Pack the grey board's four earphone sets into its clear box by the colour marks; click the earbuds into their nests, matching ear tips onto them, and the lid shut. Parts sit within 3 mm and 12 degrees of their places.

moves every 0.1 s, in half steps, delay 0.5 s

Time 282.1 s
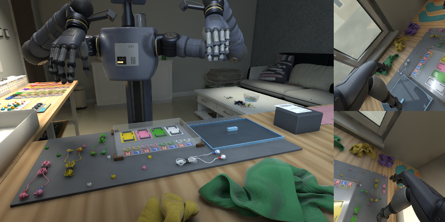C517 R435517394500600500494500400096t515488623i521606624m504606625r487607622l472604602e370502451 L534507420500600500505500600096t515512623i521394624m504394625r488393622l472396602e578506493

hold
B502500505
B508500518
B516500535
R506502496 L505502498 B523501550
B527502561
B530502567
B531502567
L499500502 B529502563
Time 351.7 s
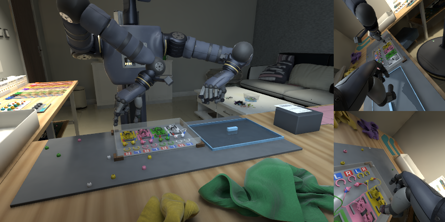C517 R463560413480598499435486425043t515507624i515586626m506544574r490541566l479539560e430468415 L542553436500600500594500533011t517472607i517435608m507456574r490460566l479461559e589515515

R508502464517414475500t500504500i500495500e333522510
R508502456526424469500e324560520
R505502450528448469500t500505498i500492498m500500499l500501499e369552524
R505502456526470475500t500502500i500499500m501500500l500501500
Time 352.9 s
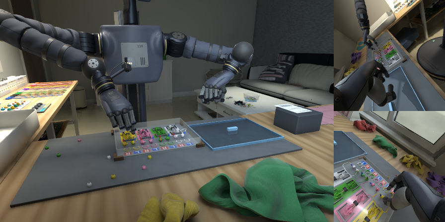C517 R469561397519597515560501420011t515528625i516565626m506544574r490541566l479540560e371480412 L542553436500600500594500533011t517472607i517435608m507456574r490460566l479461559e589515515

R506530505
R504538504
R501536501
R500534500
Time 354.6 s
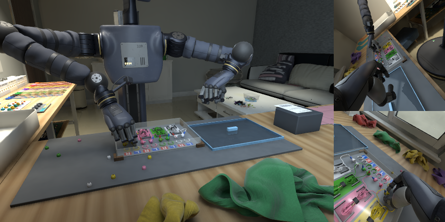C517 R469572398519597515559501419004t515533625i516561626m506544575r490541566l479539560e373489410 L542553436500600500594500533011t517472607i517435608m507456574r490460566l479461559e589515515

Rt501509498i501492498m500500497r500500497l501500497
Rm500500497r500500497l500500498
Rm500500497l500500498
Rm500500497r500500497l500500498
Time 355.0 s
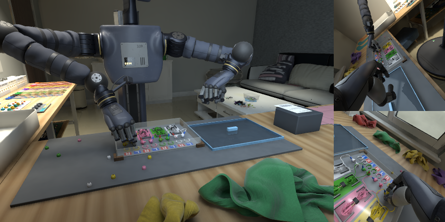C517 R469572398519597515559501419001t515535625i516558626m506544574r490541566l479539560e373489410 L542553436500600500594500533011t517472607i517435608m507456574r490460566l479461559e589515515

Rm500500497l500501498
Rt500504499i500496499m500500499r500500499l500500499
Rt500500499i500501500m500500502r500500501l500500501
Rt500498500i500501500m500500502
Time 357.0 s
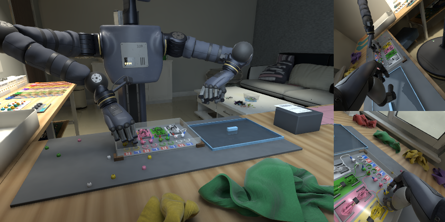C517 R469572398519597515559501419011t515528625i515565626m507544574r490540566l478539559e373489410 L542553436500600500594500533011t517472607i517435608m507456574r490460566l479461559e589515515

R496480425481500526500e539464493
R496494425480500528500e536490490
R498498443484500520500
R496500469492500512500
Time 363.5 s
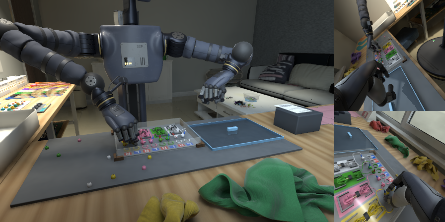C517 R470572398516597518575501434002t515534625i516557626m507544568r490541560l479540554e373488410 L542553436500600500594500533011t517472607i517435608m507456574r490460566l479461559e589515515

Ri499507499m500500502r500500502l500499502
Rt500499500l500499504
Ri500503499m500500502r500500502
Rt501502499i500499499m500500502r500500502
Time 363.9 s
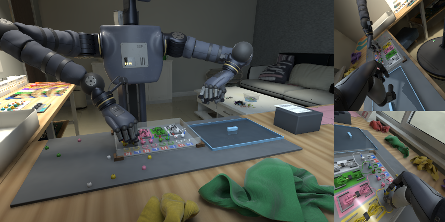C517 R470572398516597518575501434004t514532625i516559627m507544568r490541560l479540554e373488411 L542553436500600500594500533011t517472607i517435608m507456574r490460566l479461559e589515515

Ri500498500r500500502l501500502
Rm499500502r500500502
Rm499500502r500500502
hold
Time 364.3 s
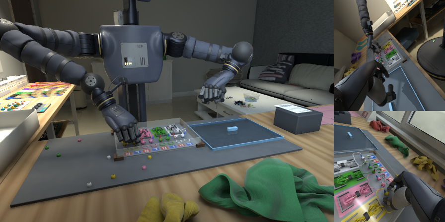C517 R470572398516597519575501434011t514529625i515565626m507544570r490541562l478539557e373488411 L542553436500600500594500533011t517472607i517435608m507456574r490460566l479461559e589515515

Rm500500502r500499501
hold
R500502500
hold
R501502501
hold
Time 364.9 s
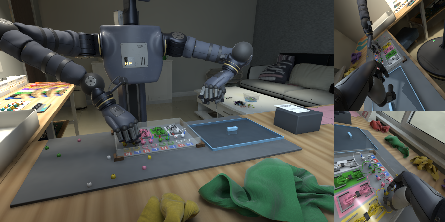C517 R470572398516597518575501434008t515531624i515564626m506544573r490540566l479539560e373488410 L542553436500600500594500533011t517472607i517435608m507456574r490460566l479461559e589515515

hold
Ri500498500
Rt500503500i501495500
hold
Rt500503500i501494500
Rt499503500i500495500
Rt499500500i500498499
Rt501504499i501495498m500500499r500500499l500500499
Rt501506498i501494497m500500497r500500497l500500497
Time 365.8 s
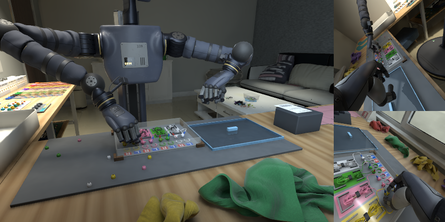C517 R470572398516597518575500434007t515531624i515562626m506544574r490540566l479539560e373488410 L542553436500600500594500533011t517472607i517435608m507456574r490460566l479461559e589515515

Ri501494498
Rm500500497r500500497l501500497
Rm500500497r500500497l501500497
Rm500500497r500500497
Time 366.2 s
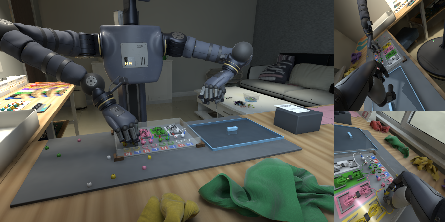C517 R471572398516597518575500434003t515533624i516558626m506544574r490540566l479539560e373488410 L542553436500600500594500533011t517472607i517435608m507456574r490460566l479461559e589515515

Rm500500497l500501498
hold
R500500500m500500497r499501499l500501499
R500496500
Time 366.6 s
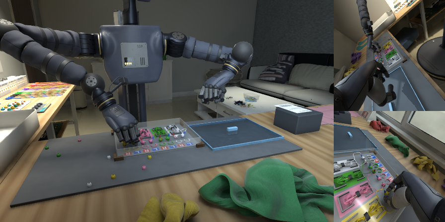C517 R470572398516597519575501434002t515534624i516557625m506544571r490540563l479539557e373488410 L542553436500600500594500533011t517472607i517435608m507456574r490460566l479461559e589515515

R501492499493492502500t501505499i500495499r500501499l500501499
R503488500483482506500t501504499i500497499r500502499
R506488503472466512500m500500501r500501500l500500501
R507492504460452517500e521482495
R506494503451444518500m500499502r500500501e517490496
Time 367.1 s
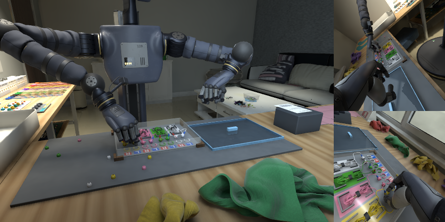C517 R470572398515597519575501434002t515534624i516557625m506544567r490540560l479540554e373488410 L542553436500600500594500533011t517472607i517435608m507456574r490460566l479461559e589515515

R506496503448440515500
R504498498445438509500
R504500496446438502500
R502506491448442498500
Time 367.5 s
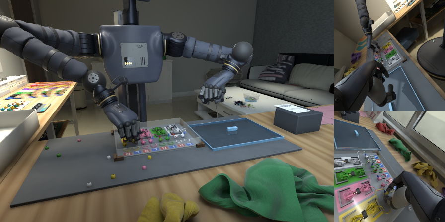C517 R471570398509599509583497445003t515534624i516558625m506544566r490542559l478541553e375485410 L541553436500600500594500533011t517472607i517435608m507456574r490460566l479461559e589515515

R501506487450444492500
R500506489460452490500
R498504490471466493500t501505499i501495499
R500502494483480495500t501504499
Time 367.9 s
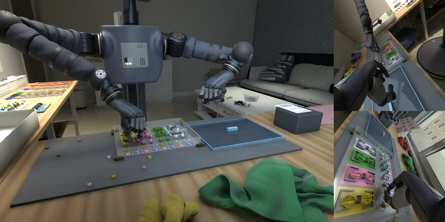C517 R472569396502596472599494487002t515534624i516558625m506544568r490542560l478541554e378483410 L542553436500600500594500533011t517472607i517435608m507456574r490460566l479461559e589515515

Ri501496499
hold
Ri500496499
hold
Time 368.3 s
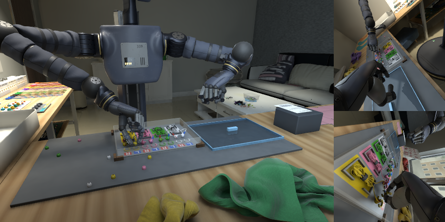C517 R473570393523580445595493530002t515534624i516558625m506543568r490542560l478541554e371490411 L542553436500600500594500533011t517472607i517435608m507456574r490460566l479461559e589515515

hold
hold
R503500497516506501500
R504500496530514503500
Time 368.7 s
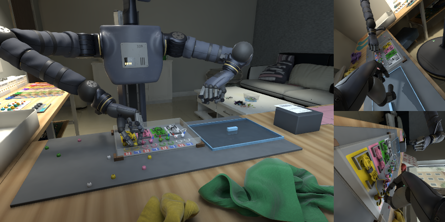C517 R473570392530575441592494539002t516534624i516558625m506543568r490542560l478541554e369493412 L542553436500600500594500533011t517472607i517435608m507456574r490460566l479461559e589515515

R504504496528514504500
R501508496520510505500
R500506497511504502500
hold
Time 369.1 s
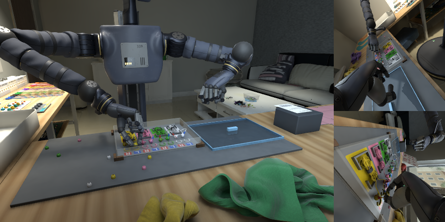C517 R473570392530576442592494539002t516534624i516558626m506543568r490542560l478541554e369493412 L542553436500600500594500533011t517472607i517435608m507456574r490460566l479461559e589515515

hold
Rt500502500i501497499
Rt500501500i500499500
Rt500499500i500501500
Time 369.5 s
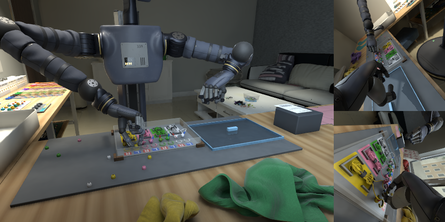C517 R474571392523586454595490529002t516534624i516558626m506543568r490542560l478541554e375486410 L542553436500600500594500533011t517472607i517435608m507456574r490460566l479461559e589515515

Rt500498500i499502500
Rt500497500i499502500
Ri500502500
Rt500497500
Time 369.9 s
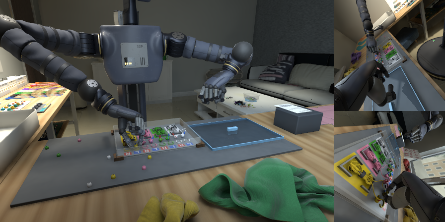C517 R474571392523587456595490529002t515534624i516558626m506543568r490542560l478541554e375485410 L542553436500600500594500533011t517472607i517435608m507456574r490460566l479461559e589515515

Rt501496500
hold
Rt501496501
Rt501496501
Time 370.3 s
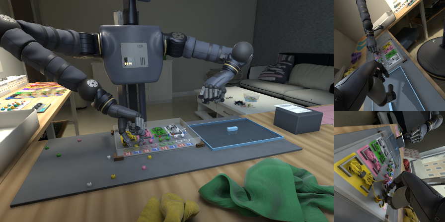C517 R474571392523587456595490529004t515534624i515560626m506544568r490542560l478541554e375485410 L542553436500600500594500533011t517472607i517435608m507456574r490460566l479461559e589515515

hold
Rt501495502
hold
Re497508500
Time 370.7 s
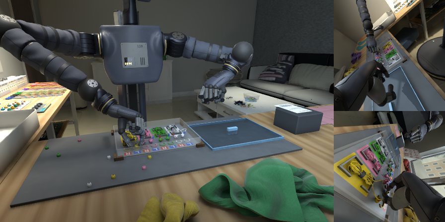C517 R474571392523587456595490529005t515533623i516561626m506544568r490542560l478541554e375485410 L542553436500600500594500533011t517472607i517435608m507456574r490460566l479461559e589515515

Rt501494501e487518502
Re483526504
Re479534505
Rt501493501e482534505
Re480540506
Re478546509 Le500500500
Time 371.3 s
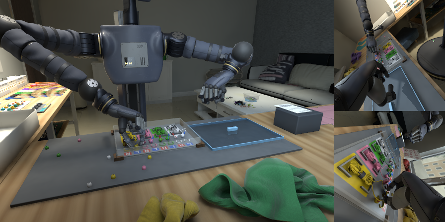C517 R474571392523587456595490529006t515532624i516561626m506544568r490542560l478541554e375486410 L542553436500600500594500533011t517472607i517435608m507456574r490460566l479461559e589515515

Re476550511
Re476558514
Re481546512
Rt502494501
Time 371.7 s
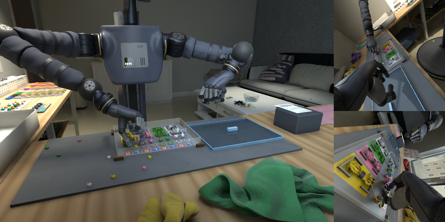C517 R474571392523587456595490529006t515531624i516561626m506544568r490542560l478541554e372492411 L542553436500600500594500533011t517472607i517435608m507456574r490460566l479461559e589515515

hold
hold
R497482500t502492501i499502499
R497462500500504500500i499502500
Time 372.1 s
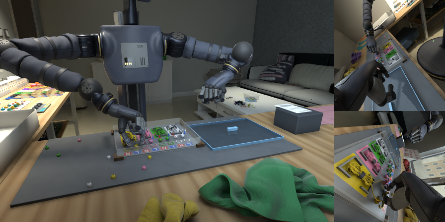C517 R474571392523587456595490529007t515531624i516561626m506544568r490542560l478541554e367502413 L542553436500600500594500533011t517472607i517435608m507456574r490460566l479461559e589515515

R503452503501518499500i499503500
R510456507503538500500t499504500i500503500m500500502r500500502l500499502
R516472509504564501500i500502500m500500505r500500503l501498503e527570497
R519486509506584500500t498505500i500501500m500500505r500501503l501499504
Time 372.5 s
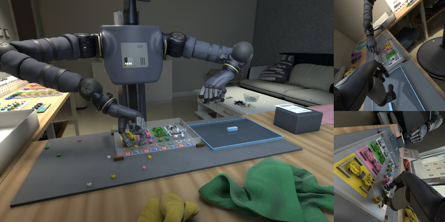C517 R474571392523587456595490529008t515530624i516561626m506544568r490542560l478541554e366504413 L542553436500600500594500533011t517472607i517435608m507456574r490460566l479461559e589515515

R522492509508594497500r500500502l501499502
R523492510512594492500m500500502r500500502l500500502
R522496512528586485500
R519498512540576474500e559534498
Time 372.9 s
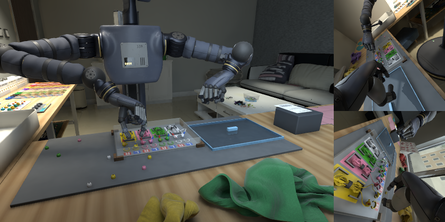C517 R474562393513588454599490509014t516525625i515564625m506543569r490541561l478540556e365505414 L541553436500600500594500533011t517472607i517435608m507456574r490460566l479461559e589515514

R516500512551556463500r500499501e514530508
R513500509558538452500
R507500507548522457500
R504500504533512468500r500499501
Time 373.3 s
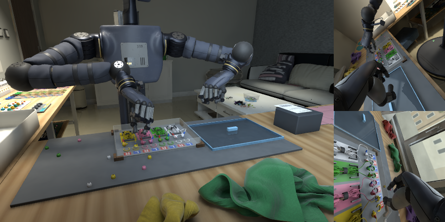C517 R478561395488592463583489445011t515529625i515565626m506543573r490542564l479539559e381520411 L542553436500600500594500533011t517472607i517435608m507456574r490460566l479461559e589515514

R504500504515506481500
R501500501504502493500
hold
hold
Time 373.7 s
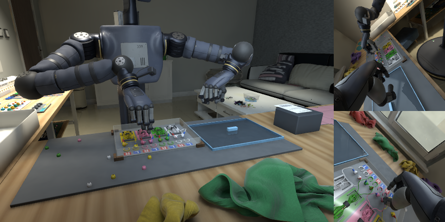C517 R482561399509600503554498416011t515529625i515565626m507543574r490541565l479539559e385528413 L542553436500600500594500533011t517472607i517435608m507456574r490460566l479461559e589515514

hold
hold
hold
R504514504
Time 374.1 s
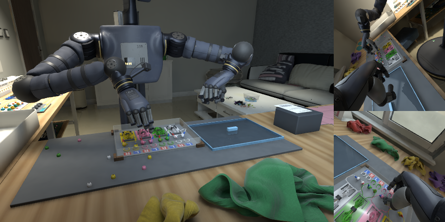C517 R483561400521597512550500414011t515529625i515565626m507543574r490540566l479539559e381531416 L542553436500600500594500533011t517472607i517435608m507456574r490460566l479461559e589515515

R507530504
R506538503
R501536501
R500534503
R499530501
R500518500
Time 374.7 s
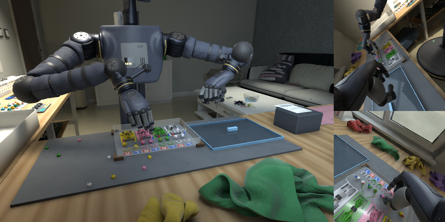C517 R483563401520597512551500414011t515529625i515565626m507543574r490540566l479539559e381532416 L542553436500600500594500533011t517472607i517435608m507456574r490460566l479461559e589515515

hold
hold
hold
Rt500506500i500495500
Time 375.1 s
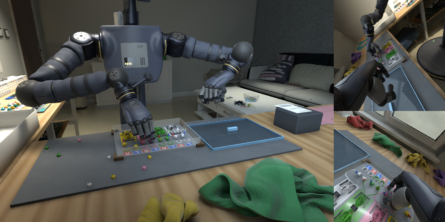C517 R484571401520597512551500414011t515529625i515565626m507543574r490540566l479539559e381535418 L542553436500600500594500533011t517472607i517435608m507456574r490460566l479461559e589515515

hold
Ri500494500
Rt500505500i501494500
Rt500501500i500497500
Rt500505498i501495498m500500499r500500499l500500499
Rt501507497i501493497m500500497r500500497l501500497
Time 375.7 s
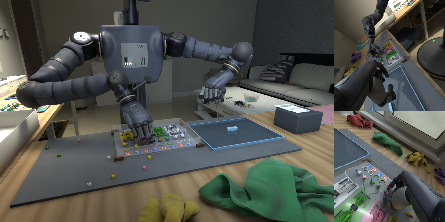C517 R484572401521597512550500414009t515530625i515564626m507543574r490540566l479539559e381536418 L542553436500600500594500533011t517472607i517435608m507456574r490460566l479461559e589515515

Rt501509497i502492497
Ri501493498m500500497r500500497
Rm500500497r500500497l500500498
Rm500500497l500500498
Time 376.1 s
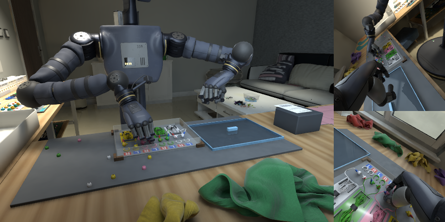C517 R484572401521597512550500414003t515534625i516560626m507543574r490540566l479539559e381536418 L542553436500600500594500533011t517472607i517435608m507456574r490460566l479461559e589515514

hold
Ri501492498m500500497r500501498l500501498
R500498500
R500496500
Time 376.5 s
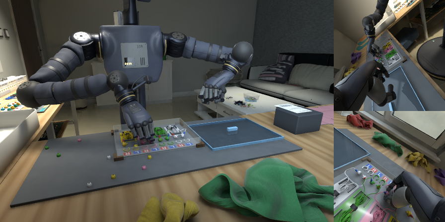C517 R484572401520597512550500414001t515535624i516559625m507543571r490540563l479539557e381536418 L542553436500600500594500533011t517472607i517435608m507456574r490460566l479461559e589515514

R500492500497494503500m500501499r499501499l500501499
R503488500493482510500
R507488501485466519500e516464477
R510492501477448528500
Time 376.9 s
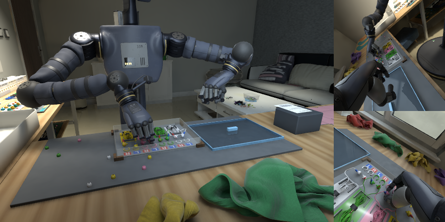C517 R484572401520597512550500414002t515535624i516559626m507544567r491540560l479540554e381536418 L542553436500600500594500533011t517472607i517435608m507456574r490460566l479461559e589515514

R510494501469438534500
R510496501466434534500
R510498501462434530500
R508500500459432524500
